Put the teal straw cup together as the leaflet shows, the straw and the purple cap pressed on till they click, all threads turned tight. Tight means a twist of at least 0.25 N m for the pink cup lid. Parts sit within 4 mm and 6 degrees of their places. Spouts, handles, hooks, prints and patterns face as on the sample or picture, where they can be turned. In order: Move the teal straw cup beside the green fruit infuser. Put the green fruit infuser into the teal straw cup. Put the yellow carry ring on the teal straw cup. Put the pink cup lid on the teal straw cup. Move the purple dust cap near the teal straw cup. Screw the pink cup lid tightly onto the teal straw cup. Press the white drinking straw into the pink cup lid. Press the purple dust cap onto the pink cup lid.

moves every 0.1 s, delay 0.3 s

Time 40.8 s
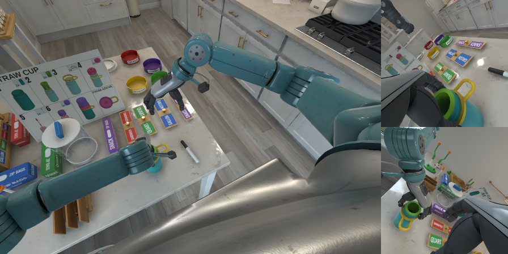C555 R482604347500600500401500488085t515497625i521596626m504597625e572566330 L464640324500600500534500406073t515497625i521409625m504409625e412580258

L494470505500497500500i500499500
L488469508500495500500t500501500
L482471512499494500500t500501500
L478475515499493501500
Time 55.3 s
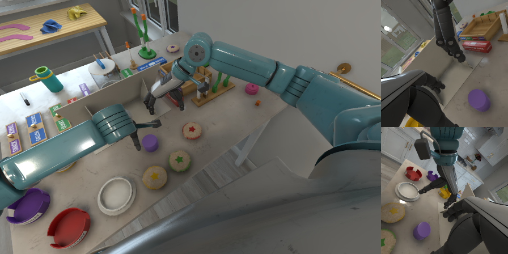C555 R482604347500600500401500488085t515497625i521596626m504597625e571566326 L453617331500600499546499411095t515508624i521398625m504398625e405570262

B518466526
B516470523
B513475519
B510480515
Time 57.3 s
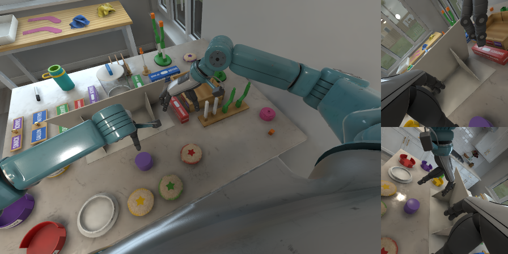C555 R496605350500600500401500510095t515492624i521603625m504602625e584565326 L453617331500600499546499411095t515508624i521398625m504398625e407570263

R550509512500522500500
R550509512500522500500
R550510513500522500500
R549512514500522500500 L500501500500501500500
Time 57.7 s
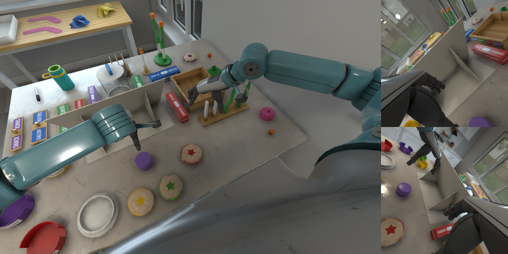C555 R518609355500600500409500541096t515491624i521603625m504602625e604557316 L453617331500600499546499411095t515508624i521398625m504398625e407570263

R549514515500522500500 L500506499500504500500
R548515516499522500500 L500513497500509500500
R547516518499522499500 L501523495500517500500
R546517518500522499500 L500533493500525500500
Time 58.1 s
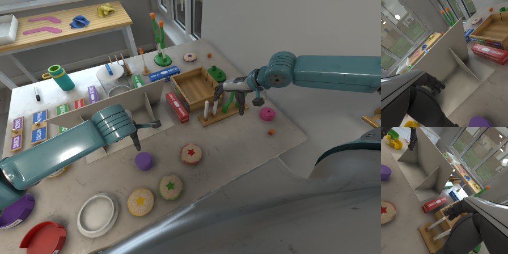C555 R540613360500600500427500569096t515491624i521603625m504602625e615544308 L453618331500600499544499410095t515508624i521398625m504398625e407570263

R545520519501522500500 L500539492500529500500
R543521520500522500500 L501540492500530499500e487502486
R542523521500522500500 L501539493501529499500e491500490
R541525522500522500500 L500536495501527500500e495499495
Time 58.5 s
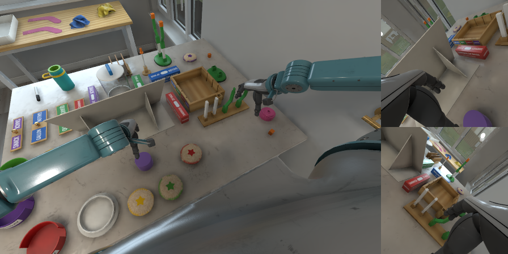C555 R560620368500600500453500588096t515491624i521603625m504602625e618536305 L453629329499600499517499401095t515508624i521398625m504398625e403572258

R540525523500522499500 L500527496500520500500
R539526523500522499500 L500516498500512499500
R538527524501522500500 L500507500500506499500
R536529524501522500500
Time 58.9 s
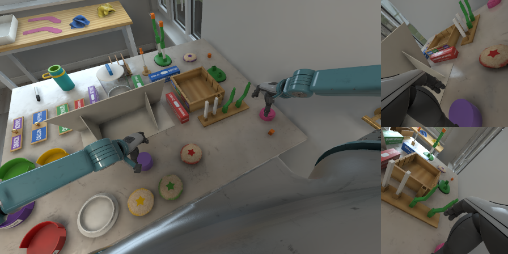C555 R578631377499600500484500599096t515491624i521603625m504602625e618539305 L453645326499600500476500403095t515508624i521398625m504398625e399573253

R532529522500521499500
R526528518500519499500e482529508
R517522512501514499500
R508514507501508500500
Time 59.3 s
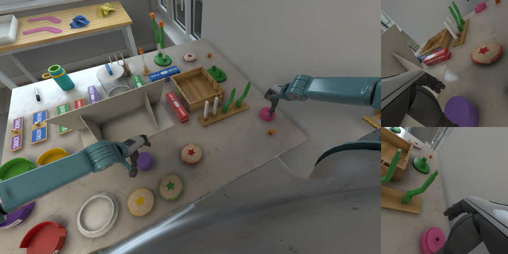C555 R594643387499600500517500599096t515491624i521603625m504602625e614551307 L453648326500600500468500405095t515508624i521398625m504398625e399572254

R502507503
R500502501
R499500500500500499500
hold
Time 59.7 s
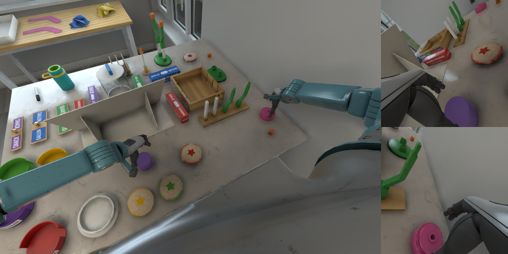C555 R601651391499600500534500594096t515491624i521603625m504602625e608561309 L453648326500600500469500405095t515508624i521398625m504398625e399572254

hold
R500507500t500505501i500497500m500497500 L500507499t500497500i500502500m500503500
R499515500i500495500m500495500 L500514498t500495500i500504500m500505500
R499522500i500495500m500495500 L500521499i500504500m500505500
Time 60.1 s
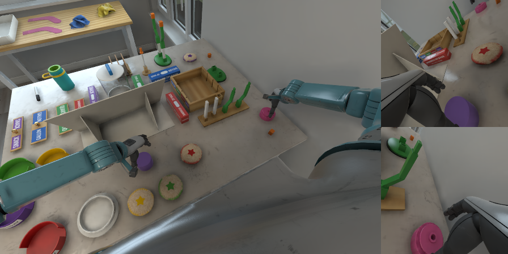C555 R601651391500600500534500594096t515491624i521603625m504602625e607562310 L453648326500600500469500405095t515508624i521398625m504398625e399572254

R499524500t500506501i500498501m500498500 L500523500t500496500i500504500m500505500
R500519500t500501500i500499500m500499500 L500519499t500496500i500504500m500505500
R500512500t500506501i500495500m500497500 L500512499t500499500i500499500m500501500
R500506500t500514501i499489500m500494500 L500506500t500493501i500503501m500502501
